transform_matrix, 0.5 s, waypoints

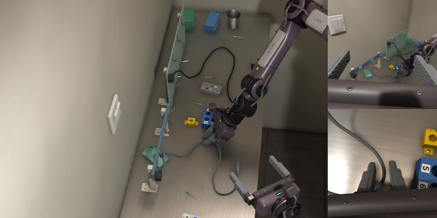R 495 -294 836, 61 6 -79, 9 -100 0, 22. L 387 84 1219, 47 -88 -7, -88 -46 -9, 110. Camera 530 819 2381, 6 -63 -77, -100 -1 -7
right matrix: 0.785 0.092 0.612 0.495 0.073 -0.996 0.056 -0.294 0.615 0.000 -0.789 0.836; gripper: 0.022
left matrix: -0.050 -0.881 0.470 0.387 -0.108 -0.463 -0.880 0.084 0.993 -0.095 -0.072 1.219; gripper: 0.110

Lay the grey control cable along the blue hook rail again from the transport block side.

right matrix: 0.785 0.092 0.612 0.495 0.073 -0.996 0.057 -0.294 0.615 0.000 -0.789 0.836; gripper: 0.000
left matrix: -0.051 -0.881 0.470 0.387 -0.107 -0.463 -0.880 0.084 0.993 -0.095 -0.071 1.219
